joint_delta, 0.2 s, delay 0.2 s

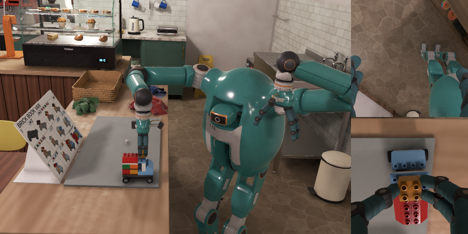R joints 91 51 -71 91 93 -88 11, 499 -134 141, 2 3 -100, 67 74 3, 25, tips 0 -21 145, 12 22 146, -12 22 146. L joints 102 101 -56 124 -54 107 -36, 286 319 340, 0 0 -100, 0 -100 0, 126, tips 0 75 145, 12 -74 147, -12 -74 147. Torso joints 481. Base. Camera 1292 769 807, -68 -62 -39, -69 72 5

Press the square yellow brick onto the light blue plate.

R494497497497494506497485t500525488i500480492m500480492 B500500500
